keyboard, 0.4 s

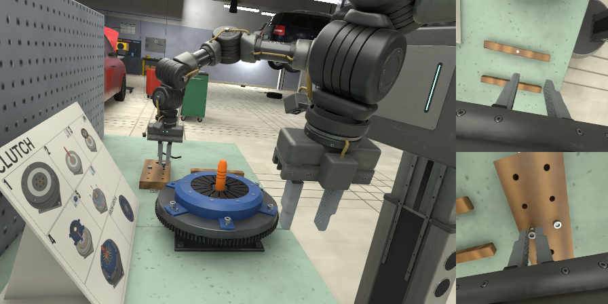R -172 351 978, 0 100 0, -99 0 -12, 12. L 125 194 373, -3 98 17, 99 1 15, 40. Base. Camera 406, 3 29 96, 99 -12 0

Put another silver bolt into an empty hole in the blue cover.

R> d4 r76 s18 x12
